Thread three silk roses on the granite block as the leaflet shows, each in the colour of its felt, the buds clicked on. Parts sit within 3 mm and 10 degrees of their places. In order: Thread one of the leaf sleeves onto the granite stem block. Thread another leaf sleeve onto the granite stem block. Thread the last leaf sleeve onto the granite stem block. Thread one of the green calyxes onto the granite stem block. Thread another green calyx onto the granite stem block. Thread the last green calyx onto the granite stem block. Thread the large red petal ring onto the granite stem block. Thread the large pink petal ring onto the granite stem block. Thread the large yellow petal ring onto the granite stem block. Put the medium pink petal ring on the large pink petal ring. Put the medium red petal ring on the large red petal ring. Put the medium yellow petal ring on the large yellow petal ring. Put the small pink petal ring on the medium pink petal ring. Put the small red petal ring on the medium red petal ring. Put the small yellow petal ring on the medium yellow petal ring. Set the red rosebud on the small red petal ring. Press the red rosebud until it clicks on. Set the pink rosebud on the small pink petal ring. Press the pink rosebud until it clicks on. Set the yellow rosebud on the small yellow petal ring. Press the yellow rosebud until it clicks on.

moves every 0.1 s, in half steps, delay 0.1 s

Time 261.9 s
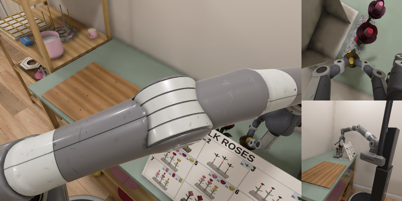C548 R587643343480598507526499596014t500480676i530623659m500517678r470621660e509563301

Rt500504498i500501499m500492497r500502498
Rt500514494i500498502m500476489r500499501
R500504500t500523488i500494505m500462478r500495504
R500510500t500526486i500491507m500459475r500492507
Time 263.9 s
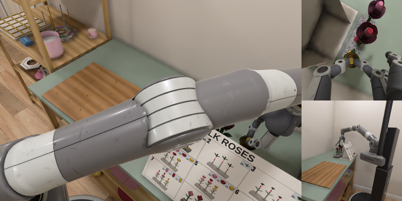C548 R587644343480598507526498597008t500483675i530602672m500514678r470602673e509563302

R500484497t500506498m500488495r500496502
R498488499t500504499i500496502m500493497r500495502
Rt500498501i500501500m500499500r500498501
R500500497t500498501i500503499r500501499
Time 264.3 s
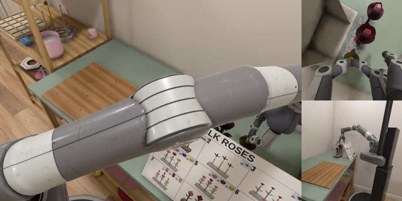C548 R587641343481598507526498597000t500487674i530596676m500509676r470597675e509563302

Ri500504498r500503498
R500500500t500498500i500504498m500501500r500503498
Ri500504498r500504498
Rt500498500i500505497r500505498
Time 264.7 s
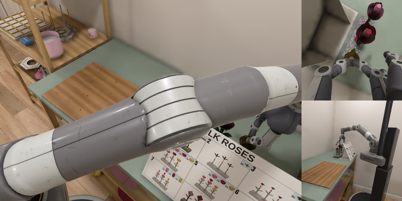C548 R587641343480598507526499596001t500485674i530600674m500510676r470600673e509563302

Rt500501500i500505497m500499500r500505497
Ri500504497r500504498
R500496500t500500501i500504498m500500501r500504498
R500482500t500491502i500509495m500510502r500509495
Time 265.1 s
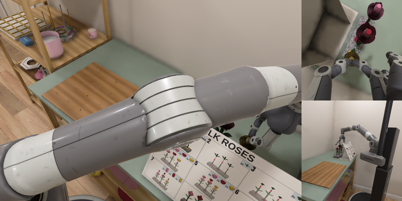C548 R587641343480598507526499596001t500485674i530605671m500510676r470606671e509563302

R498468499t500480502i500515490m500522502r500514490
R498458499t500476501i500515489m500526501r500513490
R498450499m500520500
R495444496i500506495r500507494
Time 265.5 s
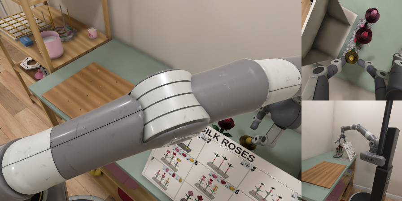C548 R587633343481598507526498596040t500467676i530621660m500531678r470620661e508561302

R494442492
R489442488
R487444484499500502500
R482446477
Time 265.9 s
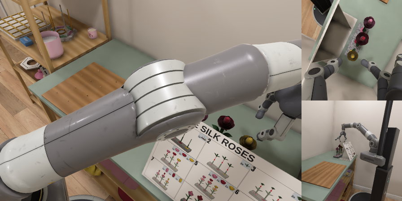C548 R585620341481598507526498597054t500460676i530625657m500538678r470625657e506557303

R478450474
R475456471499500502500
R473466470
R475478471
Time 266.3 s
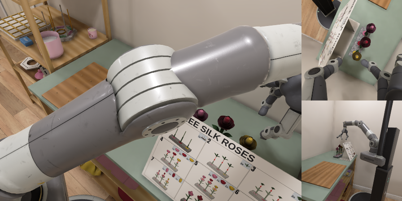C548 R580610335480598506526499597055t500460676i530625657m500538678r470625657e501549300

R478488474
R484502482
R491510489
R497508495
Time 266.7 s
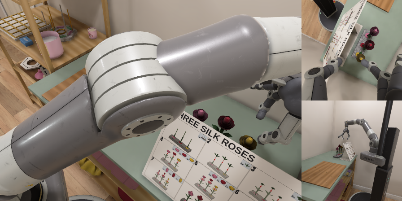C548 R576609330480598506526499597055t500460676i530625657m500538678r470625657e496543295

hold
hold
hold
hold
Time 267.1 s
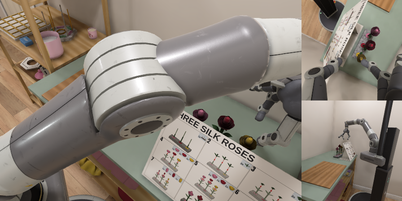C548 R576609329480598506526500597055t500460676i530625657m500538678r470625657e496542295

hold
hold
hold
hold
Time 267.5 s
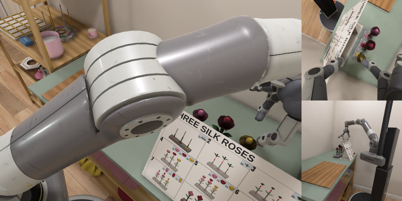C548 R576609329480598506526500597055t500460676i530625657m500538678r470625657e496542295

done
